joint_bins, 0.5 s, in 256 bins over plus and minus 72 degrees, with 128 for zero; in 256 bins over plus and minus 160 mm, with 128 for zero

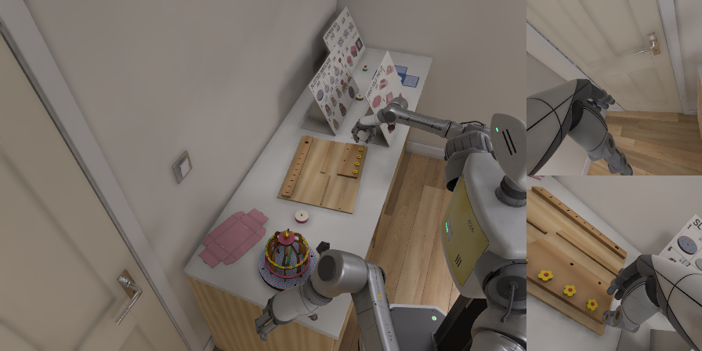R joints -36 48 37 97 70 -51 -17, 266 -772 72, 7 -2 -100, 97 -25 7, 28, tips 15 29 134, 25 72 136, 7 73 135, -11 44 72. L joints 70 72 -50 136 65 -100 92, 569 248 414, 0 0 -100, -96 -29 0, 104, tips 9 10 133, 25 -112 135, 6 -113 135, -11 -113 131. Torso joints 803. Base. Camera 531 625 1310, 11 -68 -73, -99 -8 -7

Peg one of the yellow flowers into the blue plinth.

129 127 126 126 128 130 126 69 128 128 128 128 128 128 128 128 128 128 128 128 128 128 128 128 128 128 128 255 128 128 128 128 128 128 128 128 128 128 128 128 128 128 128 128
